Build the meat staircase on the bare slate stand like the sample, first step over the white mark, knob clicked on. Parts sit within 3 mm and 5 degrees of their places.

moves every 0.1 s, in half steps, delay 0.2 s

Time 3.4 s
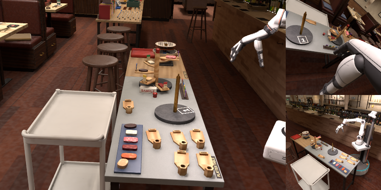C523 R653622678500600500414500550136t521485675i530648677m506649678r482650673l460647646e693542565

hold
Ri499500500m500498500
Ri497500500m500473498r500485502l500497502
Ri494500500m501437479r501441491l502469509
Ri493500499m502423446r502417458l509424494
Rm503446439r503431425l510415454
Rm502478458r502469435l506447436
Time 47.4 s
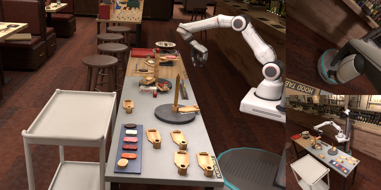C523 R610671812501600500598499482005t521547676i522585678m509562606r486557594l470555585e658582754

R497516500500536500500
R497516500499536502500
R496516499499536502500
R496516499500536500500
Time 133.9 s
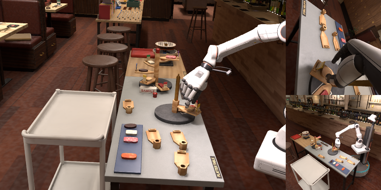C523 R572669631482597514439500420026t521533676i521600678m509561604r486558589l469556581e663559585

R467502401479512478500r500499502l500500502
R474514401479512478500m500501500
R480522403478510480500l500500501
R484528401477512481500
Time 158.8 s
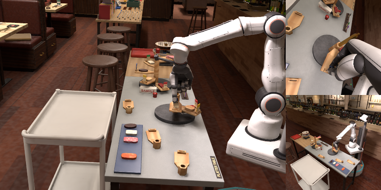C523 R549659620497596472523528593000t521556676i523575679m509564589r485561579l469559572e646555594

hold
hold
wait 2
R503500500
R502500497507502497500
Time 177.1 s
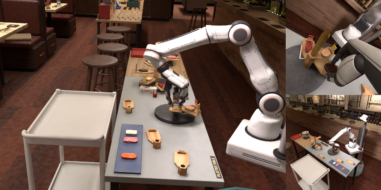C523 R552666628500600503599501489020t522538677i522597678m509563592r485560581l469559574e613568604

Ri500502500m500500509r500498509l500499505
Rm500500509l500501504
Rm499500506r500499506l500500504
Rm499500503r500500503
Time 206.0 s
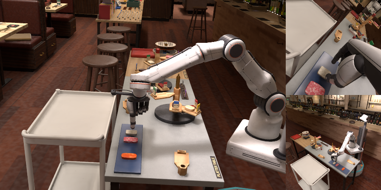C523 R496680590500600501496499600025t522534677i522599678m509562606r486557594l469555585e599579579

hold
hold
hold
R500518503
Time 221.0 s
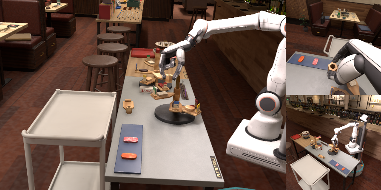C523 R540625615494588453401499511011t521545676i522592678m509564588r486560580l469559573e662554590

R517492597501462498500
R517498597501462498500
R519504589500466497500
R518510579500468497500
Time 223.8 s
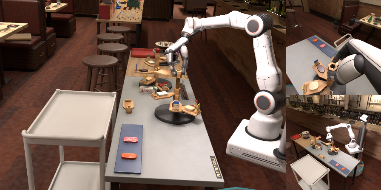C523 R555634650518589458409500460011t521545676i522592678m509564588r486560580l469559573e638561618

R503556500
R501536498502500501500
R503518500
hold
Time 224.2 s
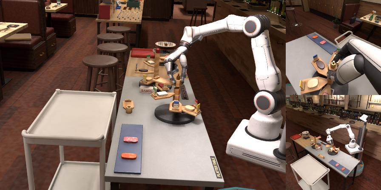C523 R555645650519589458409500459011t521545676i522592678m509564588r486560580l469559573e636562620

hold
hold
hold
hold
hold
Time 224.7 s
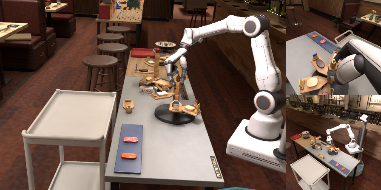C523 R555647650518589458409500459011t521545676i522592678m509564588r486560580l469559573e636562620

R503496500
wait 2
Rt504525492i504474491r499501499
hold
R503500500
R503502500
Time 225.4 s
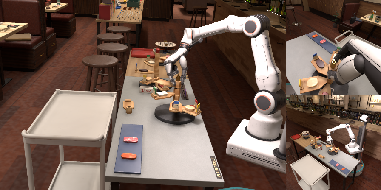C523 R555647650518589458409500459011t521545676i522592678m509564588r486561580l469559573e636562620

R503504500
R501506498
R501506498t502513497i502487497
Rt499500500i500500501l500500501
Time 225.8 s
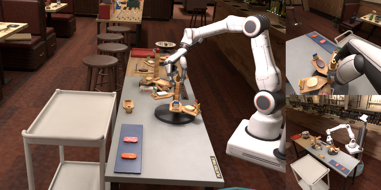C523 R555648650518589458409500459011t521545676i522592677m509564588r485561580l469560572e636562620

R503500500t500499500i500501500l500500501
Rt500499500i500501500l501500500
Rt500498500i500501499l501500500
Rt500498500i500502500
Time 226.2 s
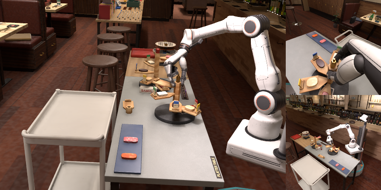C523 R555648650518589458409500459014t521544676i521594678m509564588r485561580l468559573e636562620

Rt500491500i500507500m500498506r501497504l501498503
Rm500497510r501496505l500499505
Ri500503500m500498512r500498509l501497507
Rt500497500i500499500m499500509r500499506l500499503
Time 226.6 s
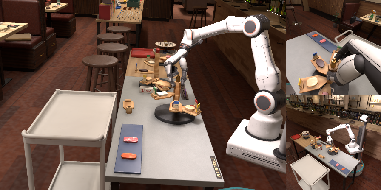C523 R555648650518589458409500459022t521538676i521599678m509562592r486559582l469558574e636562620

R497492508m499501506l500500502
R491478523m500500503r500500503l501500502
R487468532m500500503r500500503l501500502
R486464537r500500503l500500502
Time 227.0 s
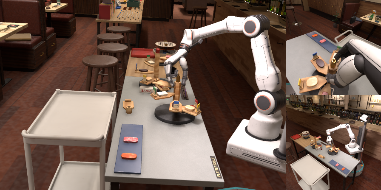C523 R555648651518589458409500459026t521533676i522601678m509561603r486557589l469557579e635562621

R494470540t500505500i500495500r500500503l501499504
R509482543503504502500t500510500i500489500
R530494555507508505500t500511500i500488500m500501500l501499502
R550506569509510504500t500510500i500493500
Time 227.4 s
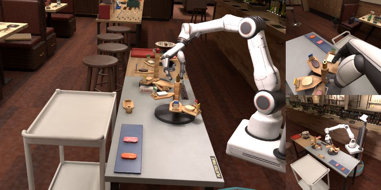C523 R552641659518589458409500459025t521534676i522599678m509561605r486557592l469557583e633565625

R559518580512512504500t500505499i500493498m500500499r500500499l500500499
R558524582512512504500t500498500i500497500m500500501r499500500l500499500
R555524582512512504500t500498500i500499500r499500500l500500501
R552526586513510502500t501508498i501492498m500500498r500500498l500500499
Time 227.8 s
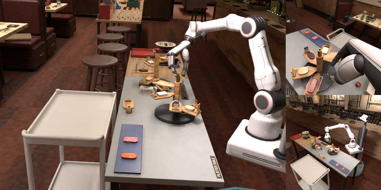C523 R561643674512592463406499466007t521547676i522588678m509562605r486557594l470556584e636565628

R551528587513510502500t500501500i500499500m499500500r501500500l501500500
R545528585512510501500t500501500i500499500m499500500
R542528586513510502500t500508498i501491497m500500498r500501498l501501498
R540530586513510502500t500499500i500501500m501500500r500500501l500500501
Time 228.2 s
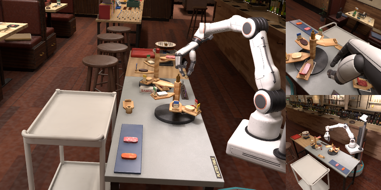C523 R573649696507595471403499476002t522548675i523583677m509562605r486557593l470555584e640568637

R539530588513512502500t501507498i501493498m500500498r499500498l500500499
R536532591512512501500t500495502i499508503m500500502r500500502l500500502
R532530591512510501500t500504500i500498500m500500499r500500499l500500499
R526532592513510502500t499495502i499507502m500500502r500500501l500500501
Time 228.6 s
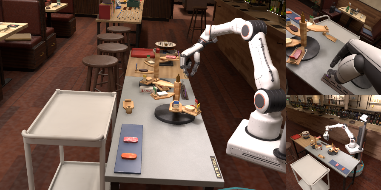C523 R580655714503597477401499483000t522551675i523580676m509562604r486557593l470555584e642572644

R523532592514510500500r500500501
R522534594514510500500
R516534592514510500500
R511536593514510500500
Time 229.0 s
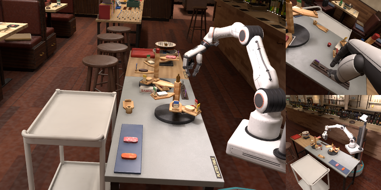C523 R587663735501599484400500491002t521549676i523583678m509562605r486557593l470555584e643581655

R505538591513510502500
R497542588513510502500
R485542570513510499500
R475542543510508500500
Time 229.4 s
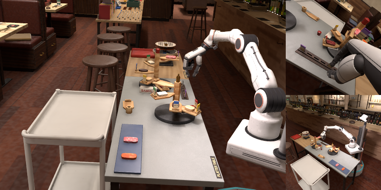C523 R589671756500600492400500498004t521548676i522585678m509562606r486557594l470556585e644596667

R470536515509504501500
R476530496507502500500
R485518487
hold
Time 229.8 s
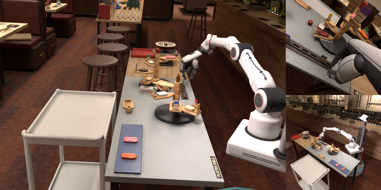C523 R585681767500600498400500503004t521548677i522585678m509562606r486557594l470556585e641607672

hold
hold
hold
hold
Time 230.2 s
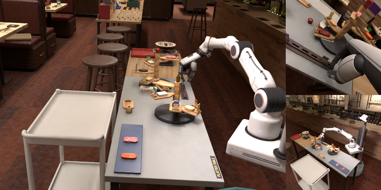C523 R584683766500600500400500504004t521548677i522585678m509562606r486557594l470556585e641605671

R495498497
hold
hold
R502496497
hold
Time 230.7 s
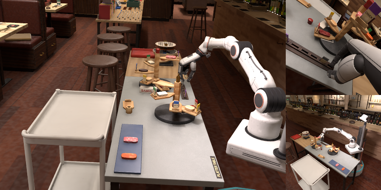C523 R583683766500600500400500504004t521548677i522585678m509562606r486557594l470556585e640605671

R500496497
R486500492
R474504484
R472504473498498499500
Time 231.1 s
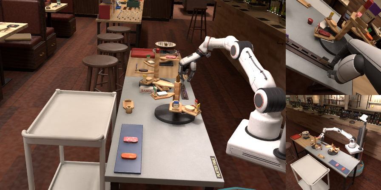C523 R583683766500600500400500504004t521548677i522585678m509562606r486557594l470556585e640604671

R481502467
R490500466
R496500468t500503500i500498500
R498498474t500505500i500496500
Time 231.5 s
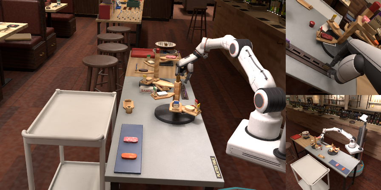C523 R577685760501600499400501503004t521548677i522585678m509562606r486557594l470556585e638601668

R500498483t500505500i500495500
R501496491t500505500i500495500
Rt500504500i501495500
Rt500504500i501495500
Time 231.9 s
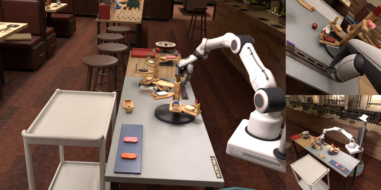C523 R577685756501600499400501503000t521552677i523581678m509562606r486557594l470556585e638595665

Rt500504500i501495500
Rt500504498i500495498m500500499r500500499
Rt501511496i502489495m500500496r500500496l501501497
Rt502519493i503482492m500499495l501501496
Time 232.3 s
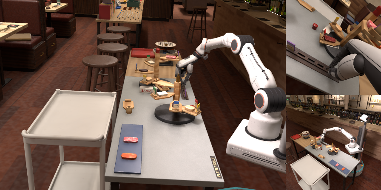C523 R577684756500600499400501503000t521555677i523577679m509562606r486557594l470556585e638595665

Rt502519493i503482492m500500495r500500496
Ri503482493m500500495r500500496l501501496
Rm500500496r500500496
Rm500500496r500501496l500501497
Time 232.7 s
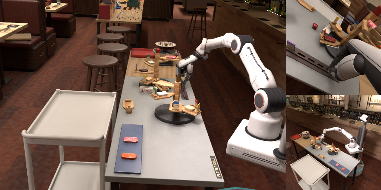C523 R577685756501600499400501503000t521557676i523576678m509562600r486557589l470557581e638595665

Rm500500496r500501496l500500497
Rm500500496r499501496l500501497
Rm500500496r499501496l500501497
R502498497m500501496l500501497
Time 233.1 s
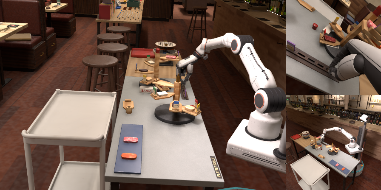C523 R577685756500600499400501503000t521557676i523576678m509562595r486558584l470558576e638595665

Rr500502498l500501497
Rm500501497r500502498
hold
R501494498
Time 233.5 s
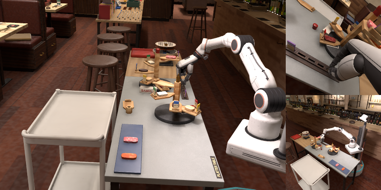C523 R577685756500600499400500503000t521557676i523576678m509563590r486560580l469559572e638595665

R501488498
R501484498
R501482498
R503484500
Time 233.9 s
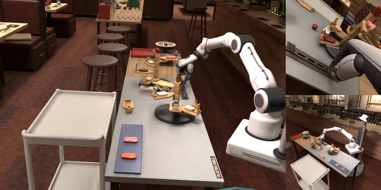C523 R577683756500600499400500503000t521557676i523576678m509563589r486560580l469559572e638595665

R507490497
R512494496
R519492497
R531488497
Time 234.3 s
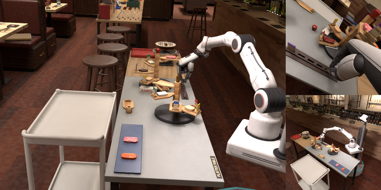C523 R578681756501600499400501503000t521557676i523576678m509563589r486560580l469559572e639594664

R539488496
R537484489501502498500
R526478477502504497500
R512470455502510494500
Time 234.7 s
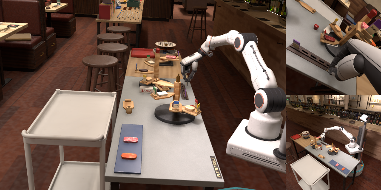C523 R585679755500600499400500503000t521557676i523576678m509563589r486560580l469559572e642591663

R500458434504514491500
R488446419506516487500
R477440411508518486500
R467440411505518486500
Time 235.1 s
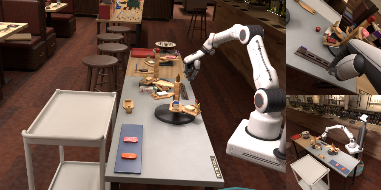C523 R587672745505600502401505512000t521557676i523576678m509563589r486560580l469559572e644579652

R459442415504518488500
R450444421504516488500
R442446423504516488500
R437450426501514488500
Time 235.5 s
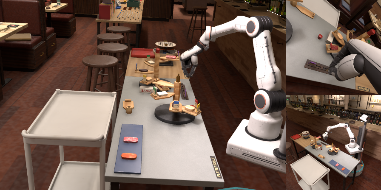C523 R580660727515599505404513526000t521557676i523576678m509563589r486560580l469559572e643564631

R433452429501514488500
R432458430502514490500
R426458431501516491500t503517494m500501500r499501499
R425462433500516490500
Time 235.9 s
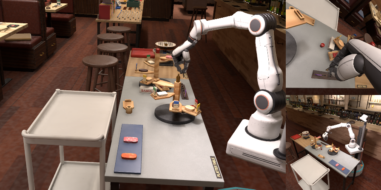C523 R567650711524597505410521537000t521557676i523576678m509563589r486560580l469559572e642560619

R423464436500514490500
R423470436500514490500
R421472435501516488500
R419476434499516487500
